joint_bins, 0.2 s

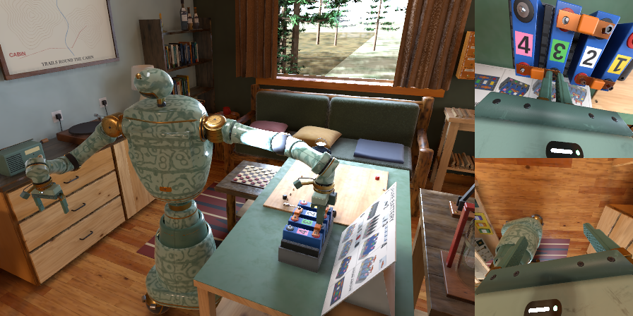R joints 14 52 5 115 164 164 124, 376 -430 48, -9 0 -100, 0 -100 0, 110. L joints 76 77 -55 55 119 -119 89, 429 686 144, 1 1 -100, -95 30 0, 9. Torso joints 305. Base. Camera 1380 575 802, -90 -17 -41, -17 98 -2

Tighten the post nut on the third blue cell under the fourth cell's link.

128 128 128 128 128 128 128 255 122 126 137 126 126 126 44 0 128 128 128 128
